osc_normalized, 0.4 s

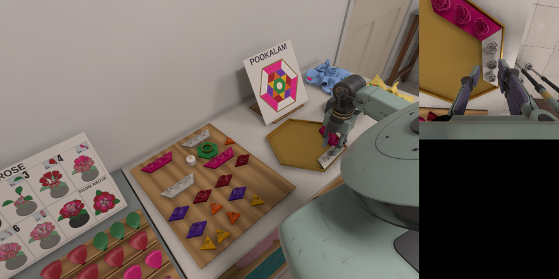R 502 -291 64, 0 0 -100, -96 -29 0, 36. Base. Camera 66 314 761, 69 -23 -68, -41 -90 -12

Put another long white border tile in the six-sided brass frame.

[0.302, 0.335, 0.096, 0.011, -0.001, -0.015, 0.29, 0.000, 0.000, 0.000]
